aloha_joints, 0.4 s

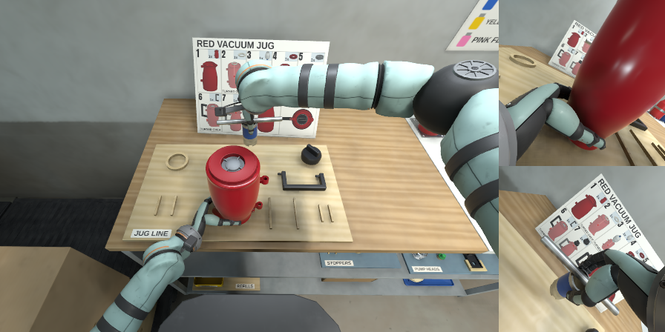R joints 93 31 -86 83 80 -80 100, 572 -2 1005, -1 -3 -100, 100 6 -1, 34, tips 13 16 104, 20 63 105, 5 62 105. L joints -10 18 -28 115 32 -18 68, 380 45 890, 29 -93 -24, -95 -30 0, 78, tips 13 4 105, 17 -88 103, 3 -86 106. Torso joints 298. Base. Head 0 48. Camera 109 1 1419, 61 0 -79, 0 -100 0
[-0.168, 0.314, -0.493, 2.009, 0.556, -0.322, 1.185, 0.97, 0.013, 0.004, 0.105, 0.017, -0.088, 0.103, 0.003, -0.086, 0.106, 1.623, 0.537, -1.493, 1.454, 1.400, -1.400, 1.750, 0.42, 0.013, 0.016, 0.104, 0.020, 0.063, 0.105, 0.005, 0.062, 0.105, 0.298, 0.000, 0.000, 0.000, 0.001, 0.838]

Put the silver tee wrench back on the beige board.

[-0.169, 0.314, -0.492, 2.010, 0.557, -0.324, 1.186, 0.78, 0.014, -0.050, 0.098, 0.018, -0.062, 0.105, 0.003, -0.054, 0.102, 1.538, 0.461, -1.530, 1.350, 1.284, -1.355, 1.807, 0.24, 0.014, 0.034, 0.099, 0.019, 0.053, 0.103, 0.005, 0.053, 0.102, 0.298, 0.000, 0.000, 0.000, 0.001, 0.838]
